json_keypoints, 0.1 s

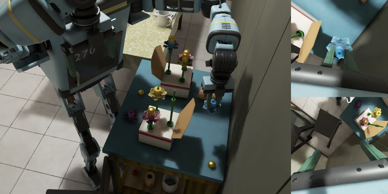R 396 -174 558, 0 0 -100, 0 100 0, 110. L 529 251 209, 1 0 -100, 59 81 1, 26. Base. Camera 918 -437 1055, -51 44 -74, 64 77 1
{"right": {"points": [395.5, -174.0, 678.1, 395.5, -238.8, 558.0, 395.7, -108.8, 558.1]}, "left": {"points": [527.6, 250.8, 328.7, 543.2, 269.6, 208.9, 515.6, 232.2, 208.5]}, "base": [0.0, 0.0, 0.000]}

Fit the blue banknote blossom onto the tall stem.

{"right": {"points": [394.9, -174.1, 678.9, 395.2, -238.9, 558.8, 395.3, -108.9, 559.1]}, "left": {"points": [528.4, 215.8, 370.2, 546.9, 229.4, 250.4, 513.0, 201.7, 250.0]}, "base": [0.0, -0.1, 0.000]}
